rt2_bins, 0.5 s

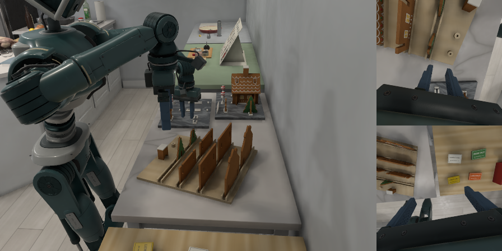R 401 -359 385, 0 0 -100, 0 -100 0, 110. L 448 168 132, 0 0 -100, -93 37 0, 30. Base. Camera 455 -1082 722, 0 89 -46, 100 -2 -4

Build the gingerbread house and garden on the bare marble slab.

0 128 128 128 128 128 128 0 141 95 106 128 126 114 186 128 128 128
